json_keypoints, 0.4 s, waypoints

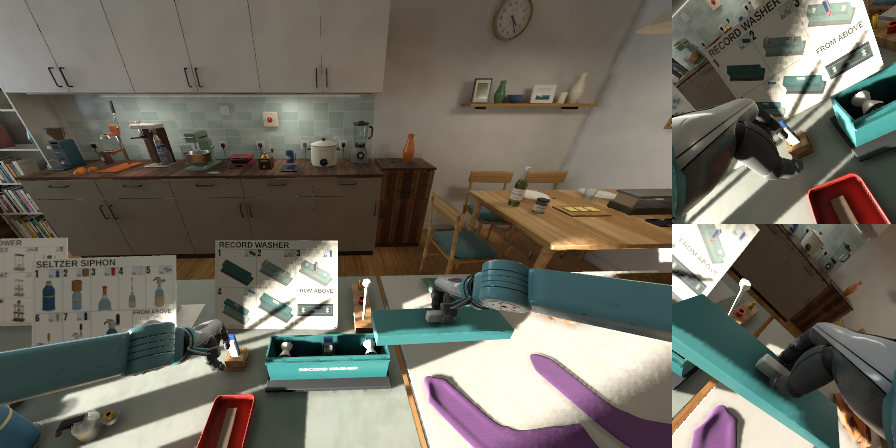R 509 -273 225, 0 0 -100, 100 0 0, 11, tips 15 32 124, 21 58 125, 4 59 126. L 479 266 133, -1 -16 -99, -99 -14 4, 24, tips 16 -20 124, 15 -74 125, 7 -43 74. Base. Camera 141 -3 685, 88 -3 -48, -3 -100 0
{"right": {"points": [508.7, -272.6, 345.2, 493.2, -272.5, 225.2, 524.2, -272.5, 225.2], "thumb": [14.6, 32.4, 124.0], "index": [20.7, 58.0, 125.3], "middle": [3.7, 58.9, 125.5]}, "left": {"points": [480.7, 285.4, 251.0, 457.3, 262.7, 133.5, 500.7, 268.8, 131.8], "thumb": [15.6, -19.7, 124.2], "index": [15.3, -73.9, 125.4], "middle": [6.6, -43.3, 73.8]}, "base": [0.0, 0.0, 0.000]}

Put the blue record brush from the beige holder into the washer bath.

{"right": {"points": [508.4, -272.5, 346.3, 498.4, -272.5, 226.3, 518.4, -272.5, 226.3], "thumb": [16.3, 48.4, 119.0], "index": [20.2, 47.7, 121.5], "middle": [4.1, 55.1, 123.7]}, "left": {"points": [497.4, 281.1, 270.3, 485.8, 256.5, 151.3, 520.0, 284.6, 150.4], "thumb": [16.0, -20.0, 124.2], "index": [15.3, -73.0, 125.4], "middle": [6.6, -44.0, 73.3]}, "base": [-0.7, -0.2, 0.000]}
